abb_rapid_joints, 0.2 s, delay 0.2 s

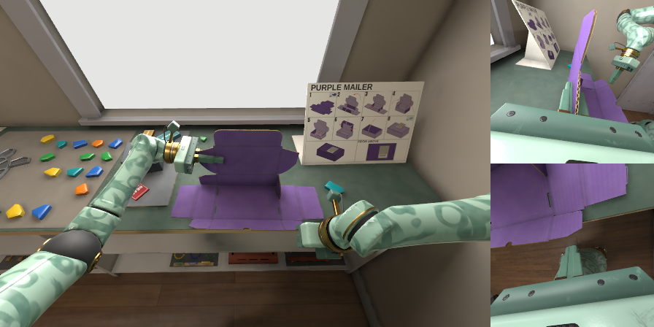R joints 83 54 -109 138 64 -74 114, 354 -151 840, 26 25 -93, 5 -97 -24, 0. L joints 47 19 -23 68 136 -95 -53, 563 77 941, -1 -98 -18, -100 1 -4, 3. Torso joints 300. Base. Head 0 46. Camera 162 0 1336, 69 0 -72, 0 -100 0
T_ROB_R: MoveAbsJ [83.1,54.4,-108.7,138.1,63.7,-73.9,114.1], vmax, fine, tool0;
T_ROB_R: g_MoveTo 0.0;
T_ROB_L: MoveAbsJ [46.8,19.1,-23.2,67.9,135.6,-94.9,-53.1], vmax, fine, tool0;
T_ROB_L: g_MoveTo 2.5;
Set_torso [299.6];
Set_base [0.0,0.0,0.0];
Set_head [-0.1,46.1];

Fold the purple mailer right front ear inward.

T_ROB_R: MoveAbsJ [80.1,54.2,-109.2,137.1,58.4,-73.1,114.6], vmax, fine, tool0;
T_ROB_R: g_MoveTo 0.3;
T_ROB_L: MoveAbsJ [46.9,19.1,-23.3,67.8,135.6,-95.0,-53.1], vmax, fine, tool0;
T_ROB_L: g_MoveTo 0.1;
Set_base [0.1,0.1,0.0];
